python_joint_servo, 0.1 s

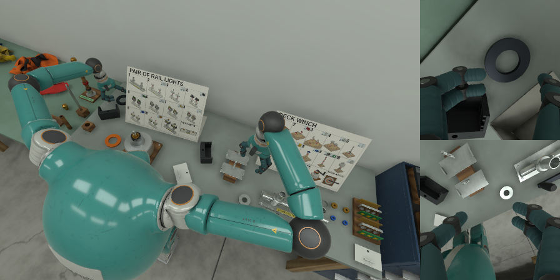R joints 90 113 -58 124 -63 96 -28, 313 -384 262, 1 0 -100, -43 -91 0, 65, tips 0 -42 145, 12 40 146, -12 40 146. L joints 74 81 -73 81 -79 67 -30, 519 436 38, 11 -12 -99, 71 -69 16, 75, tips 0 79 144, 12 -13 128, -12 -13 128. Torso joints 468. Base. Camera -119 -320 954, 54 14 -83, 37 -93 9
right.servo_j([1.578, 1.965, -1.009, 2.166, -1.107, 1.682, -0.481])
right.gripper.move(0.065)
right.move_thumb(0.000, -0.042, 0.145)
right.move_index(0.012, 0.040, 0.146)
right.move_middle(-0.012, 0.040, 0.146)
left.servo_j([1.284, 1.422, -1.270, 1.421, -1.380, 1.168, -0.519])
left.gripper.move(0.075)
left.move_thumb(0.000, 0.079, 0.144)
left.move_index(0.012, -0.013, 0.128)
left.move_middle(-0.012, -0.013, 0.128)
torso.move(0.468)
base.move(0.000, 0.000, 0.000)

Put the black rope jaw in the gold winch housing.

right.servo_j([1.578, 1.966, -1.009, 2.166, -1.107, 1.682, -0.481])
right.move_middle(-0.012, 0.041, 0.146)
left.servo_j([1.286, 1.373, -1.271, 1.351, -1.389, 1.165, -0.545])
left.gripper.move(0.074)
left.move_thumb(0.000, 0.079, 0.143)
